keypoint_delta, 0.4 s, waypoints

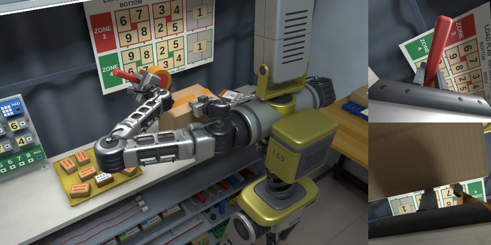R 11 689 1095, -55 29 79, -82 -1 -57, 0. L -207 529 1032, -57 0 82, 49 -80 34, 22. Base. Camera 890, -2 59 81, 100 3 0

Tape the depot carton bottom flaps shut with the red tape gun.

R499504501503504500503504501 L570450550490518493510482507 B500500500
